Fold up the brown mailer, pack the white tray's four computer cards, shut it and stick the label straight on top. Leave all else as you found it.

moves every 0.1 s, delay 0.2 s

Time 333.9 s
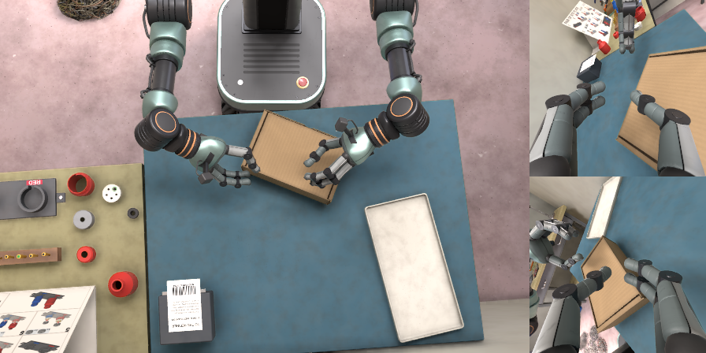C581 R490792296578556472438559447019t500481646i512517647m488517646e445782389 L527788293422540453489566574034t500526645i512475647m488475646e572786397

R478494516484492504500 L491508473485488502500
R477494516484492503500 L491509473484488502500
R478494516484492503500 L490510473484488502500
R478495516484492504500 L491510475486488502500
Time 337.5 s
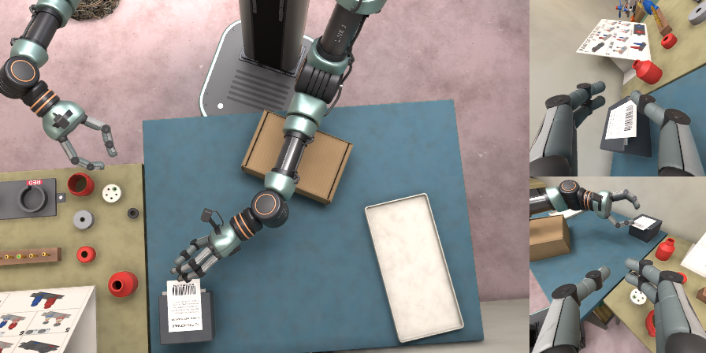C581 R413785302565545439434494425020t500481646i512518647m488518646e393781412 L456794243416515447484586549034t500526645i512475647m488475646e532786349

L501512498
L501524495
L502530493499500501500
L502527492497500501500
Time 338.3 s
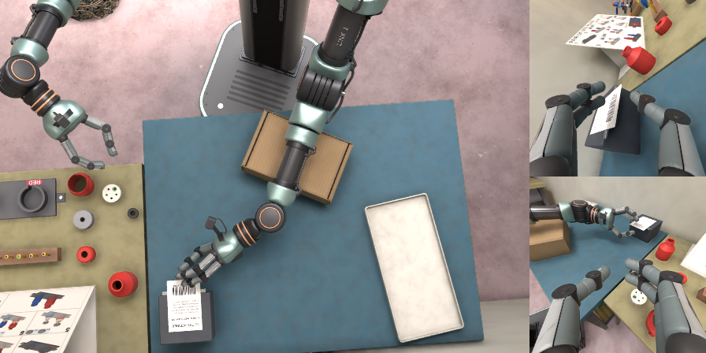C581 R413785302565545439434494425020t500481646i512518647m488518646e393781412 L456807237416511447484589543034t500526645i512475647m488475646e533783341

L502500490494500499500
hold
hold
hold
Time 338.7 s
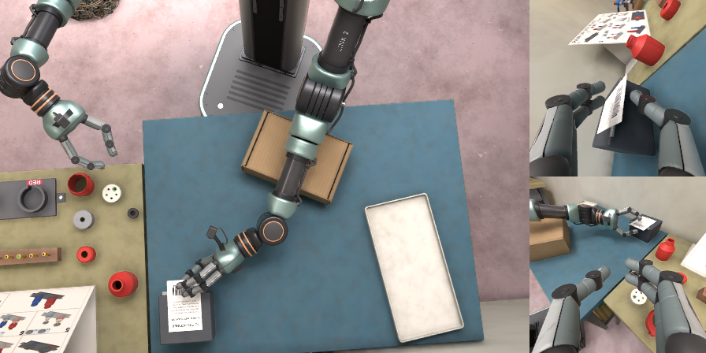C581 R413785301565545439434494425020t500481646i512518647m488518646e393781412 L457808232416507446485593535034t500526645i512475647m488475646e532779336

hold
hold
Lt500495500i500505500m500505500
hold
Lt500495500i500505500
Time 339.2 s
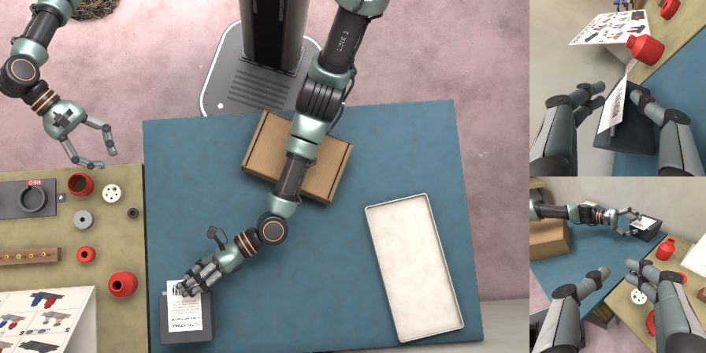C581 R413785302565545439434494425020t500481646i512518647m488518646e393781412 L457808233416507446485593535033t500526645i512476647m488475646e532780336

Lt500495500i500505500m500505500
Lt500495500i500505500
Lt500495500i500505500m500505500
Lt500495500i500505500m500505500
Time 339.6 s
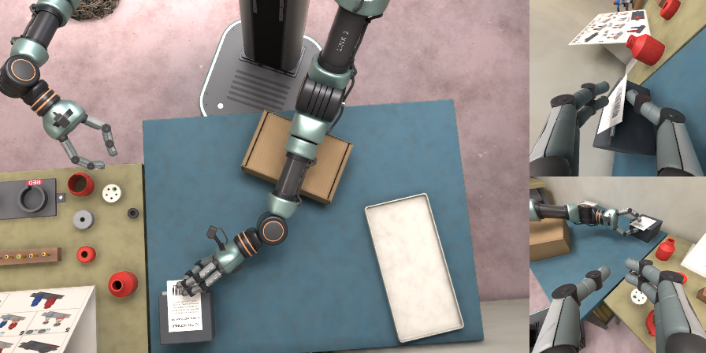C581 R413785302565545439434494425020t500481646i512518647m488518646e393781412 L457808233416507446485593535019t500518645i512483647m488482646e532780336

Lt500495500i500505500m500505500
Lt500495500i500505500m500505500
Lt500495500i500505500m500505500
Lt500495500i500505500m500505500
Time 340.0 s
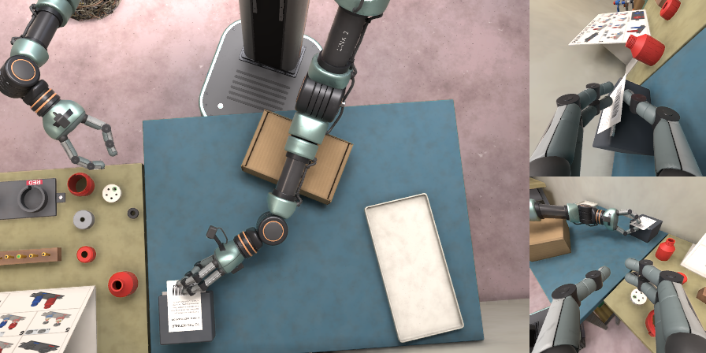C581 R413785302565545439434494425020t500481646i512518647m488518646e393781412 L457808233416507446485593535007t500512645i512488647m488488647e532780336

Lt500495500i500505500m500505500
Lt500495500i500505500m500505500
Lt500498499i500501499m500502499
Lt500495497i500503498m500505497
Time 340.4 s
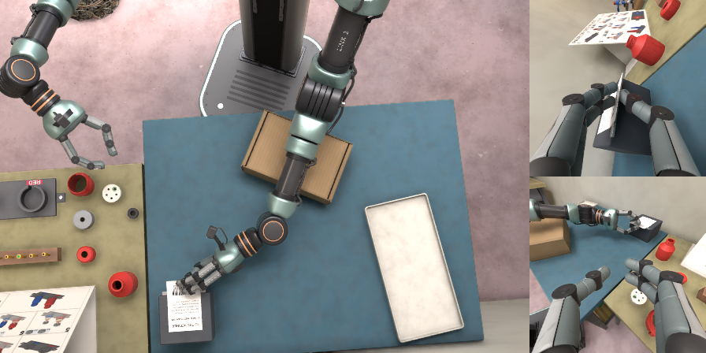C581 R413785302565545439434494425020t500481646i512518647m488518646e393781412 L457808233416507446485593535000t500508646i512493647m488490647e532780336

Lt500492495i500506497m500508496
Li500506497m500509496
Lt500492496i500506497m500510496
hold
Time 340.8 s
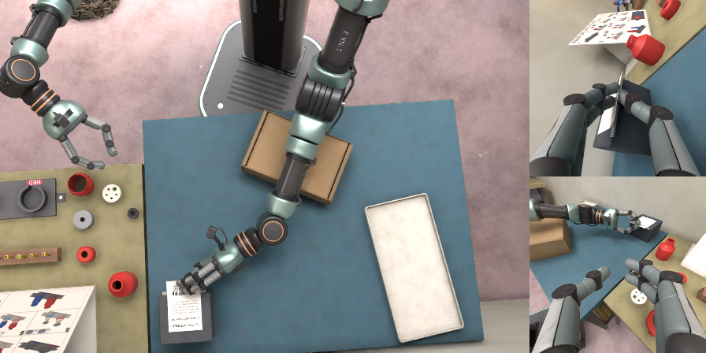C581 R413785302565545439434494425020t500481646i512518647m488518646e393781412 L456808232416507446485593535000t500507644i512495645m488491646e532779336

hold
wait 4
L502492498502500501500
L502484494505500501500
L502479492506500500500
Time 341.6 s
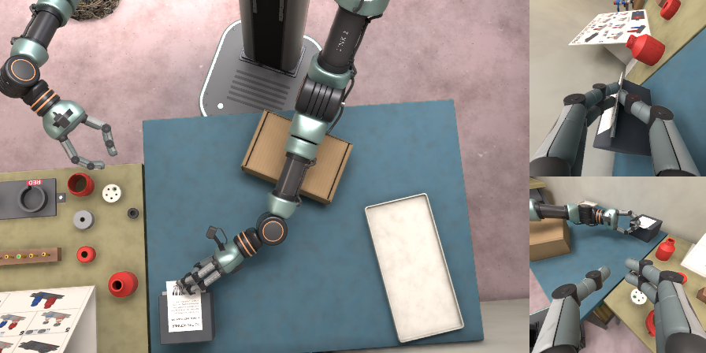C581 R413785302565545439434494425020t500481646i512518647m488518646e393781412 L457806232416508446485592537000t500507644i512494646m488493646e532779336

L502479491506500500500i500508497m500505498
L502480491506500501500
L501480492506500501500
L501478494506500501500
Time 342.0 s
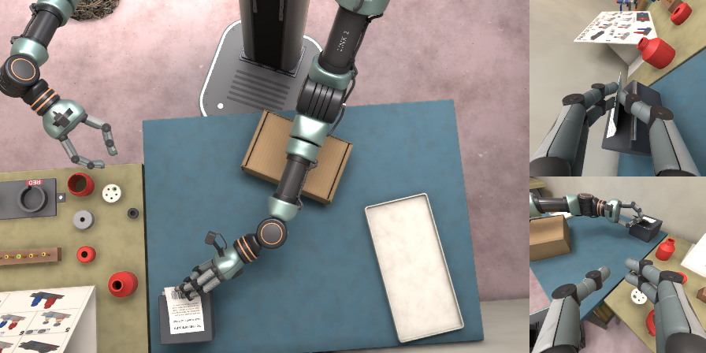C581 R413785302565545439434494425020t500481646i512518647m488518646e393781412 L457799228416512447484588545000t500507644i512494646m488494646e532778334

L501478497506500500500
L501475500506500500500
L501473501505500500500
L501472503504500501500
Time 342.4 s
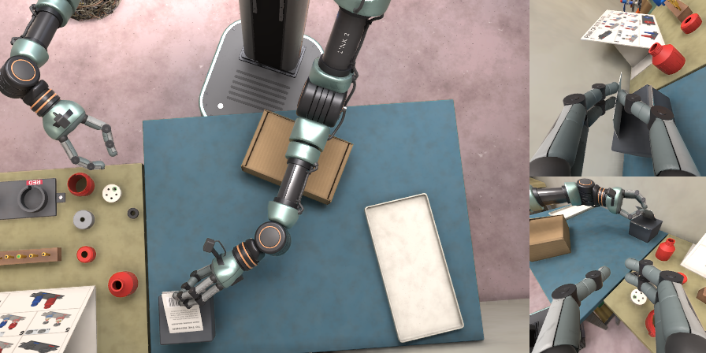C581 R413785302565545439434494425020t500481646i512518647m488518646e393781412 L457790227416516448484584552000t500507644i512494646m488493646e532778333

L501472504504500501500
L501482504
L501492502501500500500
hold
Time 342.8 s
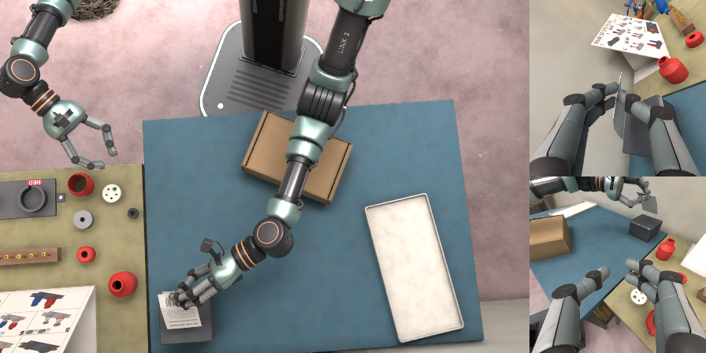C581 R413785302565545439434494425020t500481646i512518647m488518646e393781412 L457781228416518449483581556000t500507644i512494646m488493646e532778333

hold
hold
B495504503
B486511507
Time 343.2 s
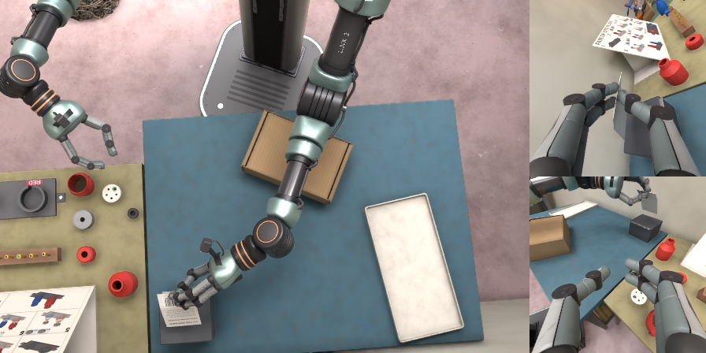C581 R413785302565545439434494425020t500481646i512518647m488518646e393781412 L457781228416518449483581556000t500507644i512494646m488493646e532778333

B475520512
B466527517
B458533521
B452537524
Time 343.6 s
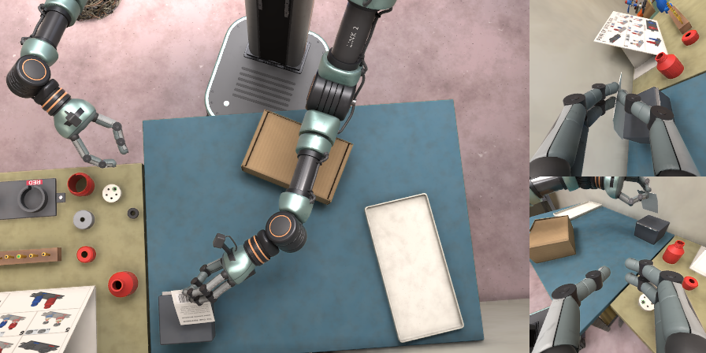C581 R425786305567545441436494423020t500481646i512518647m488518646e402781415 L471781232418518446482581555000t500507644i512494646m488493646e544778340

L500499501i500509496m500505498 B448540526
B446541528
B448540527
B451539526
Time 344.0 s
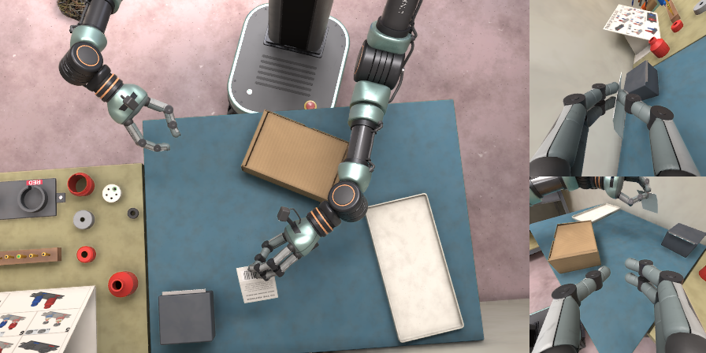C581 R456785315571545446442494419020t500481646i512518647m488518646e424781423 L507781246422518440478581554000t500507644i512494646m488493646e571778359

B456535523
B463529519
B470523516
B479516511
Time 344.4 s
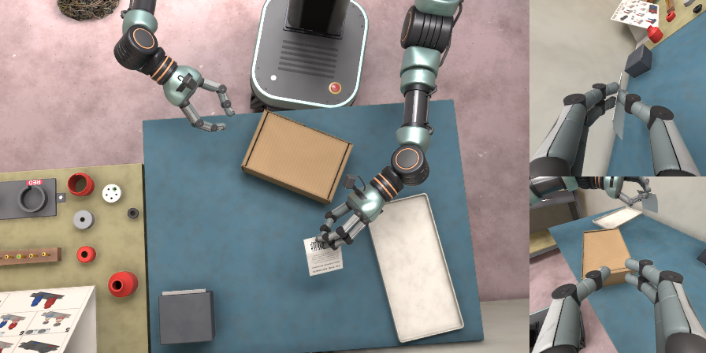C581 R483785326574545451447494415020t500481646i512518647m488518646e444781431 L539781261426518435474581552000t500507644i512494646m488493646e594778377

B489508506
hold
hold
hold
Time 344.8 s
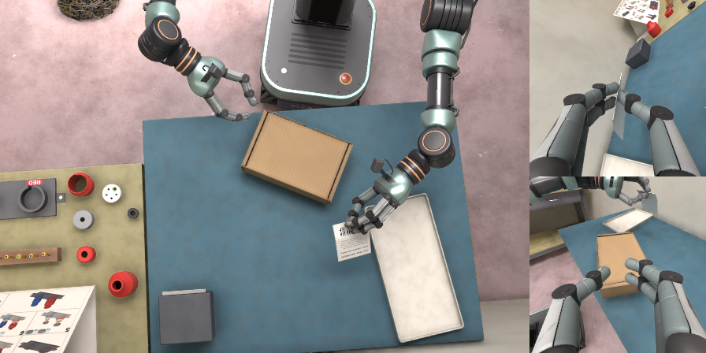C581 R491785330576545452449494414020t500481646i512518647m488518646e449781434 L548781266427518434473581552000t500507644i512494646m488493646e601777383

hold
hold
hold
hold
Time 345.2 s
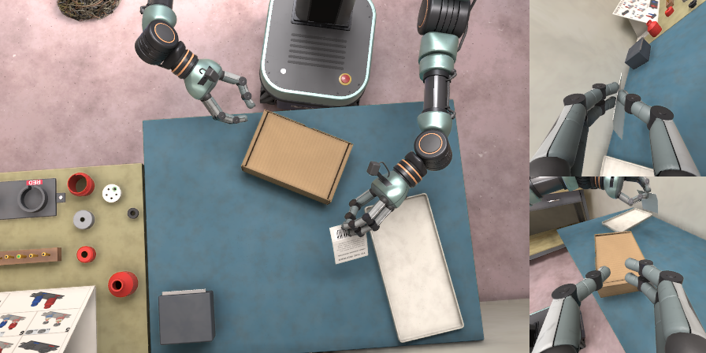C581 R490785329576545452449494414020t500481646i512518647m488518646e449781434 L547781265427518434473581552000t500507644i512494646m488493646e601778383

hold
hold
hold
L493499518501507500500
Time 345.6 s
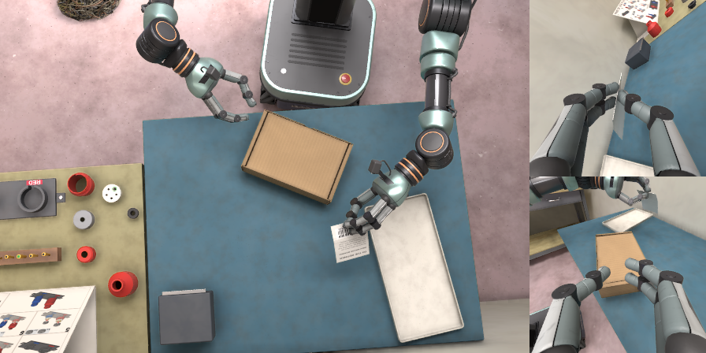C581 R490785329576545452449494414020t500481646i512518647m488518646e449781434 L547781265427518434473581552000t500507644i512494646m488493646e601778383

L484499535501514500500
L479500544502518500500
L478499542502518500500
L478500542502518500500
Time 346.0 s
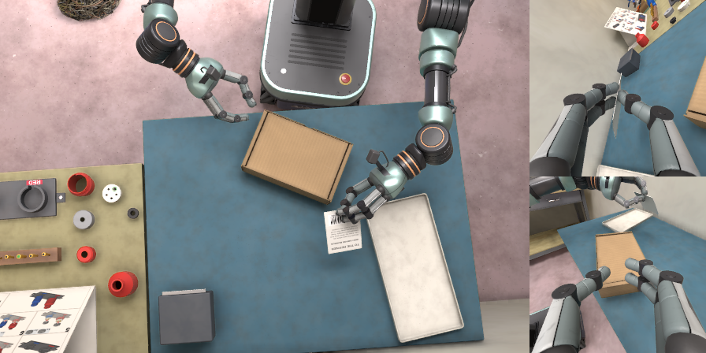C581 R490785329576545452449494414020t500481646i512518647m488518646e449781434 L541781276418519446481580557000t500507644i512494646m488493646e600780386

L478500542502518500500
L479500542502518500500
L479500543502519500500
L479502542502519500500
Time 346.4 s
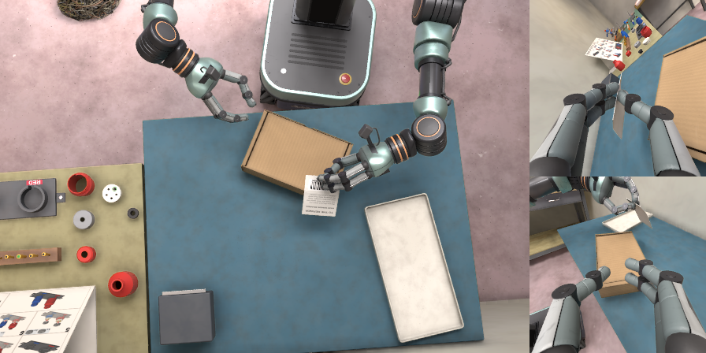C581 R490785329576545452449494414020t500481646i512518647m488518646e449781434 L532782294407521468497579562000t500507644i512494646m488493646e598782390

L481503539502517500500
L487510527502511500500
R502500498 L495516515502505500500
R509507483500499500500 L500518506
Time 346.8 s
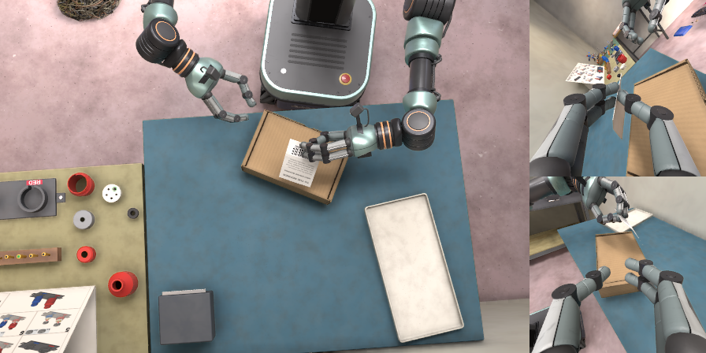C581 R490785329576545452449494414020t500481646i512518647m488518646e449781434 L524784309403522490511577563000t500507644i512494646m488493646e594783393

R517514466 L502517503501501500500
R522518456500498501500 L504515503501500499500
R524519457500498501500 L504514505502500499500
R525517469 L504513508503500499500
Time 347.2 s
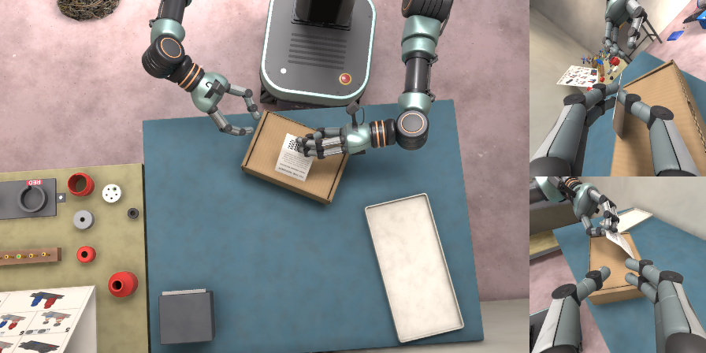C581 R497791315577545454451494413020t500481646i512518647m488518646e461784421 L524792311403522492512575565000t500507644i512494646m488493646e594784394

R525515481 L504514510504500498500
R516509492499500501500 L504513511506500497500
L503512509507500497500
L502508506505500498500
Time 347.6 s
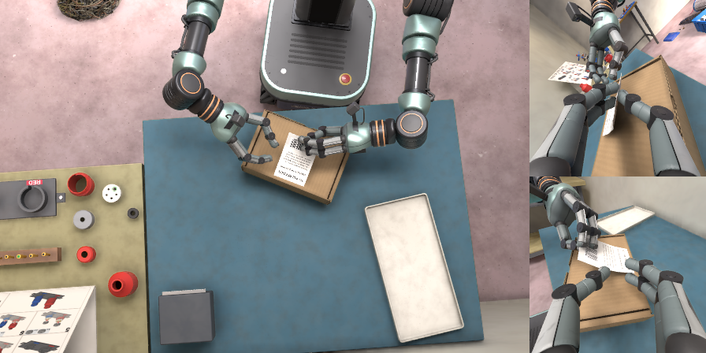C581 R505797308577545455452494412020t500481646i512518647m488518646e472784412 L525797314403525493514571569000t500507644i512494646m488493646e595785397

hold
hold
hold
L501499501
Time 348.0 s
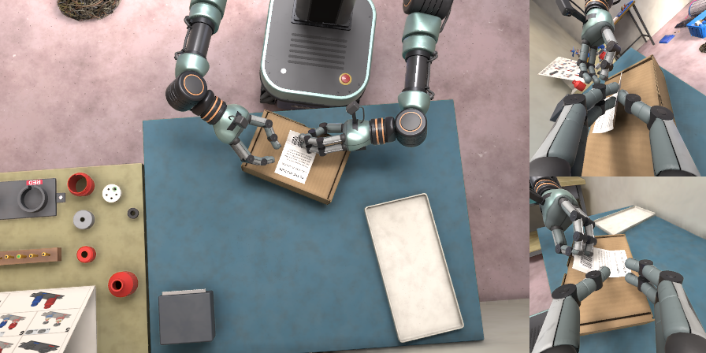C581 R505797308577545455452493412020t500481646i512518647m488518646e472784412 L525800315404527495515568572000t500507644i512494646m488493646e595785397

Lt500493497i500509495
R507500499 L501502501503500499500
R519503494 L501506502507500497500
R527507492499500500500 L501509503509500497500
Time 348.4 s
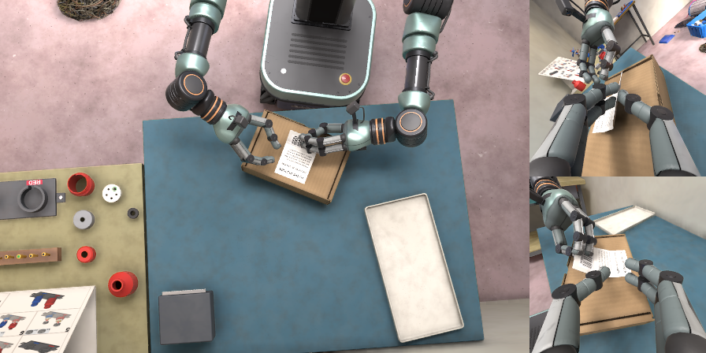C581 R505797308577545455452493412020t500481646i512518647m488518646e473784412 L525800315404528495515567573000t500507645i512495645m488493646e595785397

R528510492497500502500 L502508503507500497500
R522512495493500503500 L501505502504500498500
R514513498490500504500
R506513501490500504500 L500500502
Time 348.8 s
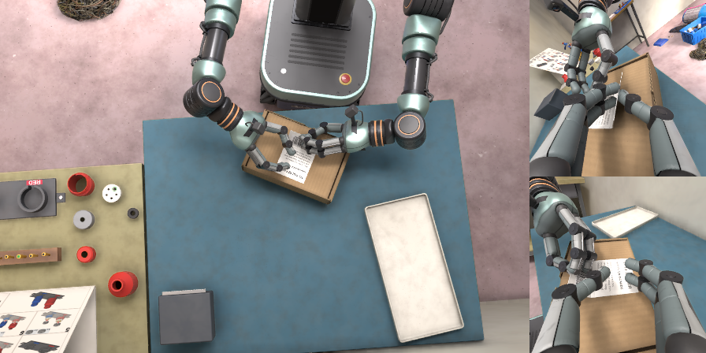C581 R516802304576544452453486413020t500481646i512518647m488518646e482785410 L526804316405532498518558579000t500507645i512495645m488493646e595785396

R502510502492500503500
R501509502493500503500
R501509502494500503500 L500498500
R501509502496500502500 Li500506498m500507497
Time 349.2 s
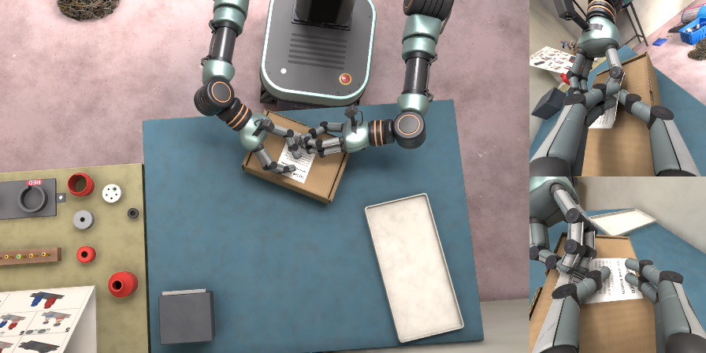C581 R517805304574542447454476415019t500481646i512518647m488518646e484787413 L526804317405532498518558579000t500507645i512496644m488492646e595785396

R501508501498501501500t500499500
R500508501
Rt500497501
Rt500496501 Lt500491496i500504498
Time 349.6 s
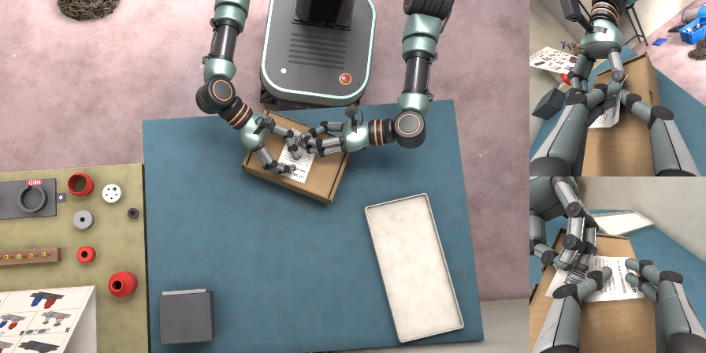C581 R517806304574540446454472416017t500483645i512518647m488518646e485787414 L526804317405532498518559579000t500508645i512497645m488492647e595785396

L500498499t500495498i500502499m500504498
Rt500495501 L499497497t500499500i500501500m500501500
L499496496t500501500i500498500m500498500
L499495496t500502500i500497500m500497500
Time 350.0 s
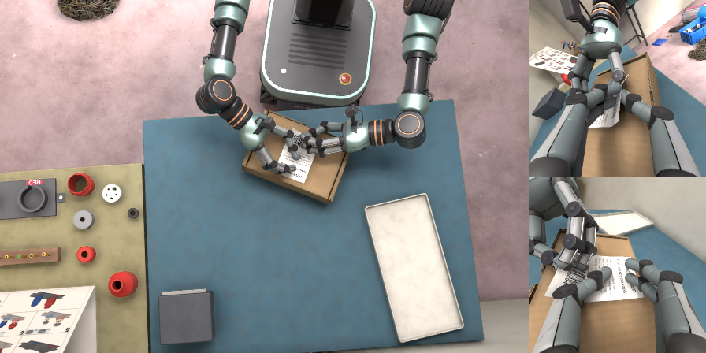C581 R517806304574540446454472416018t500483645i512518647m488518646e485787414 L526804316405532498518559579000t500509646i512497645m488492646e595784396

Rt500494502 L499496497t500502499i500495500m500495500
Rt500493502 Lt500504499i500491501m500493500
Lt500504498i500491501
Rt500493502 L499499500i500492501
